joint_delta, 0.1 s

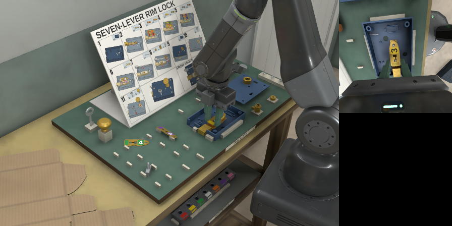R joints 3 35 118 0 27 99, 384 -82 872, 0 0 -100, -98 21 0, 27. Torso joints 480. Base. Camera -36 885 1694, 40 -68 -61, -85 -52 2

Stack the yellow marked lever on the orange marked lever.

R501514501500484498473 B500500500
